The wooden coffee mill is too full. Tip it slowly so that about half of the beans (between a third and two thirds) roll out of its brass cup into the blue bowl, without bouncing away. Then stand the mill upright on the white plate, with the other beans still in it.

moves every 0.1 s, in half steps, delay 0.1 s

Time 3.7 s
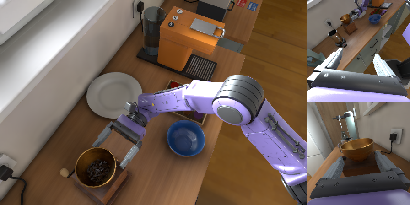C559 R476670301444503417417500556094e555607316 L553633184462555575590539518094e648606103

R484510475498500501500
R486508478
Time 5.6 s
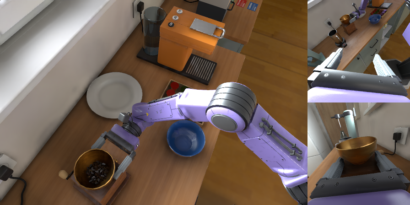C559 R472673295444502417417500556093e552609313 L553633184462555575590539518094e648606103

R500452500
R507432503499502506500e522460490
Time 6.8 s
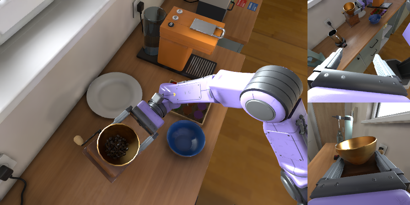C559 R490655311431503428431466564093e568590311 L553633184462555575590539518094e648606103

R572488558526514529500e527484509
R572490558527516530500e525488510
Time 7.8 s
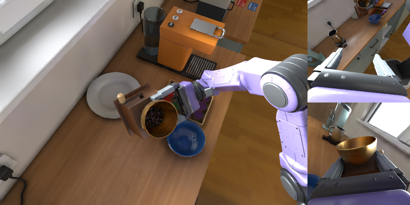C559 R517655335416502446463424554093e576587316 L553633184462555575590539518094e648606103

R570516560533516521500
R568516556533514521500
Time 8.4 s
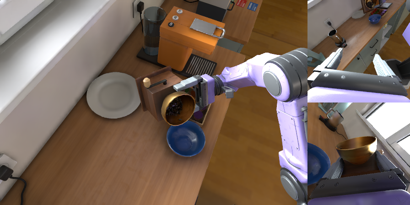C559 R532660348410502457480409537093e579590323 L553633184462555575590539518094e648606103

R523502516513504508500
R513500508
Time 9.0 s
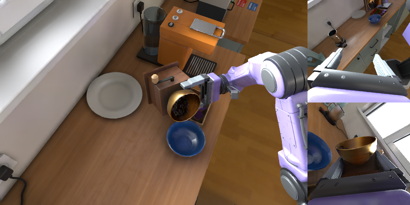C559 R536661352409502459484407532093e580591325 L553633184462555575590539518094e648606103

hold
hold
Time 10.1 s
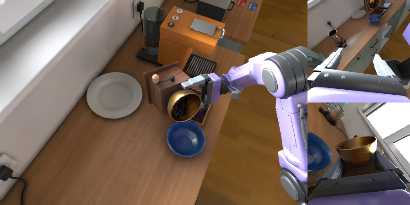C559 R536661351409502460484406531093e580591325 L553633184462555575590539518094e648606103

R507518488519500511500
R509522485522500512500
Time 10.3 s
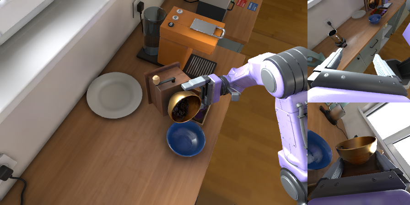C559 R537662350409502460486405527093e579592326 L553633184462555575590539518094e648606103

R508524483524500515500
R508522483524500515500
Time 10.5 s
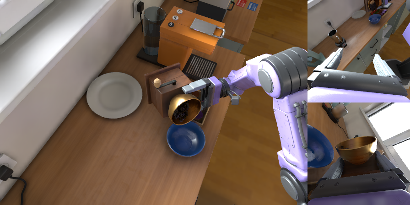C559 R537665349408502460489403521093e578593326 L553633184462555575590539518094e648606103

R508518483524500515500
R509514485523500514500
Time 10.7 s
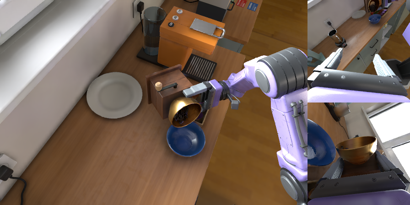C559 R538667348408501460492401515093e578595327 L553633184462555575590539518094e648606103

R507512486523500514500
R507508486522500512500
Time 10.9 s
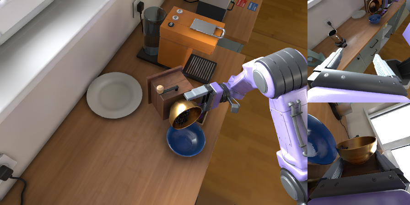C559 R538668347408501460495401509093e577595328 L553633184462555575590539518094e648606103

R507506486522498512500e488510500
R507502486520500513500
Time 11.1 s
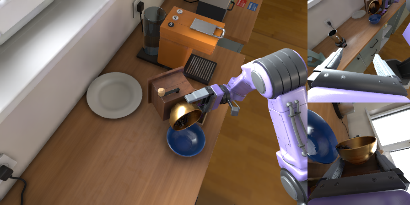C559 R539669346408501460497400504093e576596328 L553633184462555575590539518094e648606103

R507500488519500511500
R507498488518500512500
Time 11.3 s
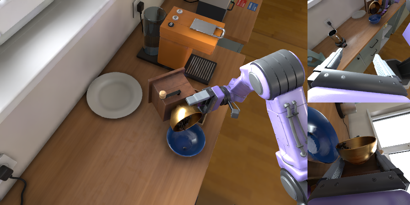C559 R539670345408501460499400500093e575596327 L553633184462555575590539518094e648606103

R507498488518500512500
R506496487518500512500
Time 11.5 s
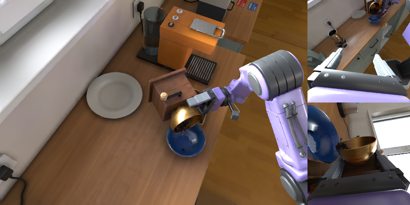C559 R540670344408500460502400494093e575597327 L553633184462555575590539518094e648606103

R506496487519500511500
R506494487519500511500e503496498
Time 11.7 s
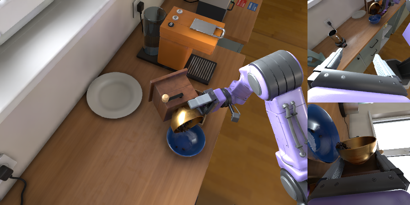C559 R540670344408500460504401490093e574597327 L553633184462555575590539518094e648606103

R507494488519498511500e507494500
R505494490518500512500e507494500
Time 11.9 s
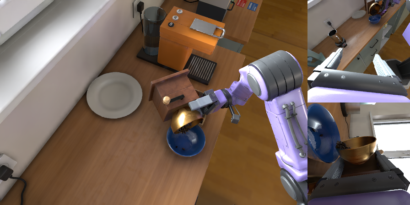C559 R540670343408500460506401486093e574597327 L553633184462555575590539518094e648606103

R505494490517500511500e504496499
R505494490517500511500e499498498
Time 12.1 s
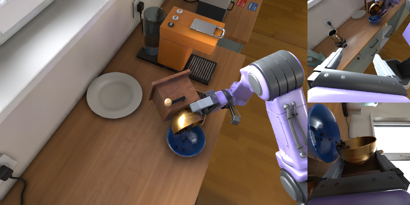C559 R541670342409500460508402482093e575596327 L553633184462555575590539518094e648606103

R505494492514500510500e499498498
R500496500499500503500e505498504
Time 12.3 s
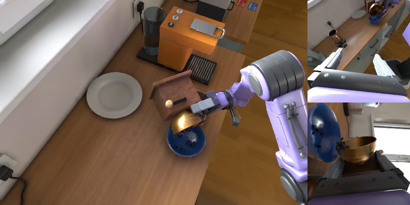C559 R541670341408500460510403477093e574596326 L553633184462555575590539518094e648606103

R497496509482500495500
R495496515475500490500
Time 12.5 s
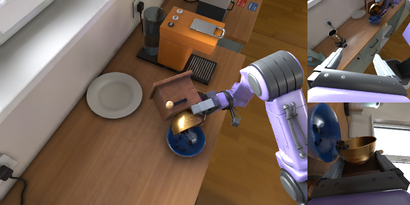C559 R541670342408500460509402480093e575596327 L553633184462555575590539518094e648606103

R495496515477500494500
hold
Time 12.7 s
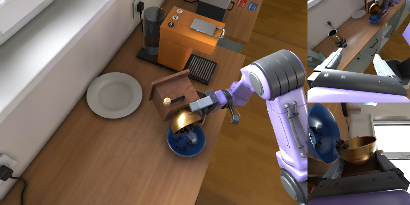C559 R540670343409500460505401488093e576596327 L553633184462555575590539518094e648606103

hold
hold
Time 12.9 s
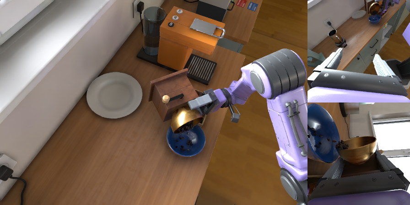C559 R540670344408500460504401491093e576596328 L553633184462555575590539518094e648606103

hold
hold
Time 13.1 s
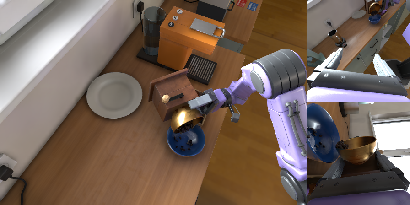C559 R540670344408500460504401491093e576596328 L553633184462555575590539518094e648606103

hold
hold
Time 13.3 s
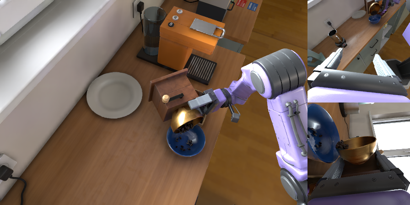C559 R540670344408500460504401491093e576596328 L553633184462555575590539518094e648606103

hold
hold
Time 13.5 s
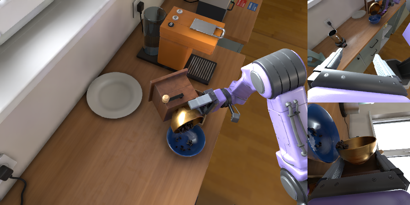C559 R540670344408500460504401491093e576596328 L553633184462555575590539518094e648606103

R505494490515500509500
R508494483527500516500
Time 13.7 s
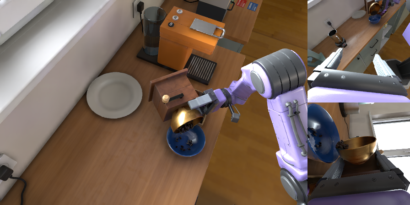C559 R540670344408500460505401490093e576596328 L553633184462555575590539518094e648606103

R511492476538500521500
R510492479536500519500
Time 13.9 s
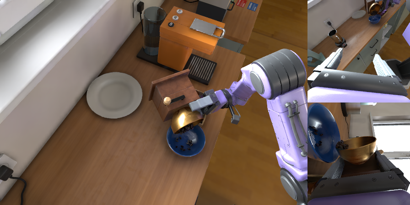C559 R541670342408499460509402480093e576596327 L553633184462555575590539518094e648606103

R505494490513500508500e506494498
R497496507488500496500e513496506
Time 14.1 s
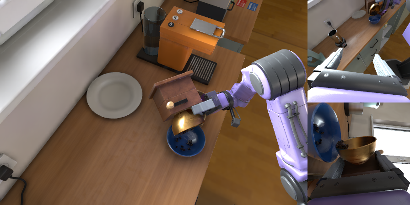C559 R541670341408500460512405473093e575596327 L553633184462555575590539518094e648606103

R494498516471500488500
R491496520469500489500
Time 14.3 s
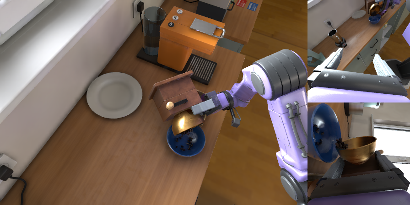C559 R541670342408500460508402481093e576595327 L553633184462555575590539518094e648606103

R494496513480500494500
hold
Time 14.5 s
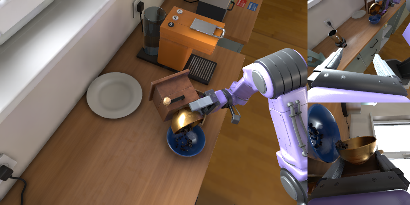C559 R540670344408500460505401489093e577595328 L553633184462555575590539518094e648606103

R500494500
R502494499501500504500
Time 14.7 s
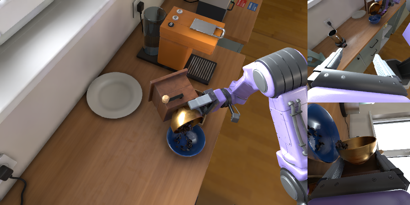C559 R540670344408500460504401490093e578596328 L553633184462555575590539518094e648606103

hold
hold
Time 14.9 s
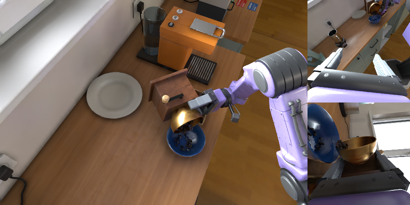C559 R540670344408500460504401491093e578596328 L553633184462555575590539518094e648606103

hold
hold
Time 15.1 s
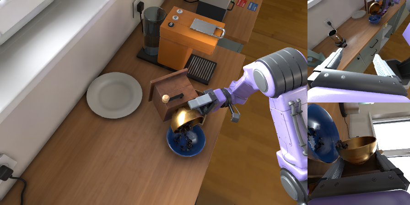C559 R540670344408500460504401491093e578596328 L553633184462555575590539518094e648606103

R505494490515500509500
R508494483527500516500
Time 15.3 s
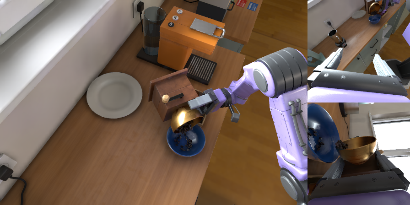C559 R540670344408500460505401490093e578596328 L553633184462555575590539518094e648606103

R511492476538500521500
R511492476536500519500
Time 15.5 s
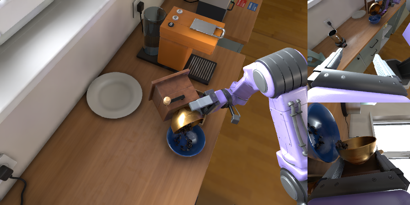C559 R540670343408500460508402483093e577595328 L553633184462555575590539518094e648606103

R505494490515500509500
R499496506489500498500
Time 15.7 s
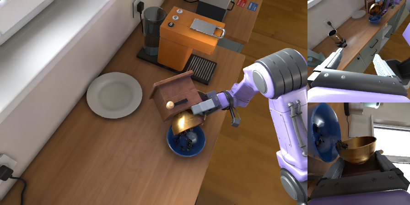C559 R541669341408500460512405473093e577595327 L553633184462555575590539518094e648606103

R494498516472500490500
R491498520468500487500
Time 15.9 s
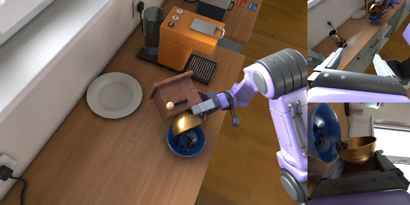C559 R541670342408500460509402480093e577595328 L553633184462555575590539518094e648606103

R494496513477500494500
hold
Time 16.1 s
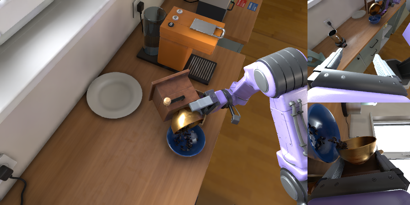C559 R540670344408501460504401489093e578595328 L553633184462555575590539518094e648606103

hold
R502494499
